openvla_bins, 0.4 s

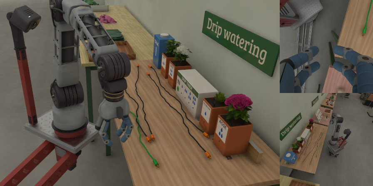R -83 145 909, -3 88 47, 89 -19 42, 28, tips 18 -22 147, 18 22 146, -18 22 146, -18 -22 146. Base. Camera 777, 4 -88 -47

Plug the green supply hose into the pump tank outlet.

153 106 187 130 97 113 56 128 128 128 128 128 128 128 128 128 128 128 128 128 128 128
